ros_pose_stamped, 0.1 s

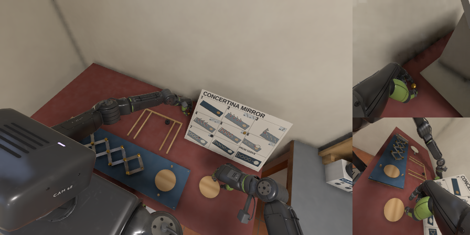R 289 -355 161, 0 0 -100, 33 94 0, 10, tips 15 29 125, 15 64 125, 7 43 74, -10 40 66, -21 39 59. L 654 -96 16, -7 -33 -94, -95 30 -3, 6, tips 15 -31 124, 15 -61 125, 6 -44 74, -10 -40 66, -21 -39 59. Base. Camera 79 -220 838, 52 18 -84, 41 -91 6
right_pose: {position: {x: 0.2893, y: -0.3554, z: 0.1608}, orientation: {x: -0.169, y: -0.986, z: -0.002, w: 0.001}}
right_gripper: {position: 0.0096}
right_thumb: {thumb_x: 0.0150, thumb_y: 0.0293, thumb_z: 0.1245}
right_index: {index_x: 0.0153, index_y: 0.0645, index_z: 0.1255}
right_middle: {middle_x: 0.0066, middle_y: 0.0433, middle_z: 0.0743}
right_ring: {ring_x: -0.0099, ring_y: 0.0399, ring_z: 0.0657}
right_little: {little_x: -0.0214, little_y: 0.0393, little_z: 0.0595}
left_pose: {position: {x: 0.6540, y: -0.0965, z: 0.0156}, orientation: {x: 0.580, y: -0.796, z: 0.115, w: 0.130}}
left_gripper: {position: 0.0064}
left_thumb: {thumb_x: 0.0154, thumb_y: -0.0309, thumb_z: 0.1244}
left_index: {index_x: 0.0155, index_y: -0.0608, index_z: 0.1252}
left_middle: {middle_x: 0.0059, middle_y: -0.0438, middle_z: 0.0740}
left_ring: {ring_x: -0.0099, ring_y: -0.0401, ring_z: 0.0656}
left_little: {little_x: -0.0215, little_y: -0.0389, little_z: 0.0593}
base: {forward: 0.0000, left: 0.0000, turn_left: 0.000}

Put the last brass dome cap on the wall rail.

right_pose: {position: {x: 0.2894, y: -0.3554, z: 0.1608}, orientation: {x: -0.169, y: -0.986, z: -0.002, w: 0.000}}
right_gripper: {position: 0.0098}
right_thumb: {thumb_x: 0.0150, thumb_y: 0.0288, thumb_z: 0.1243}
right_index: {index_x: 0.0152, index_y: 0.0649, index_z: 0.1253}
right_middle: {middle_x: 0.0065, middle_y: 0.0439, middle_z: 0.0735}
right_ring: {ring_x: -0.0099, ring_y: 0.0399, ring_z: 0.0658}
right_little: {little_x: -0.0208, little_y: 0.0386, little_z: 0.0589}
left_pose: {position: {x: 0.6539, y: -0.0964, z: 0.0142}, orientation: {x: 0.580, y: -0.796, z: 0.116, w: 0.129}}
left_gripper: {position: 0.0011}
left_thumb: {thumb_x: 0.0149, thumb_y: -0.0349, thumb_z: 0.1244}
left_index: {index_x: 0.0164, index_y: -0.0577, index_z: 0.1252}
left_middle: {middle_x: 0.0058, middle_y: -0.0435, middle_z: 0.0736}
left_ring: {ring_x: -0.0100, ring_y: -0.0400, ring_z: 0.0656}
left_little: {little_x: -0.0210, little_y: -0.0389, little_z: 0.0588}
base: {forward: 0.0000, left: -0.0001, turn_left: 0.000}
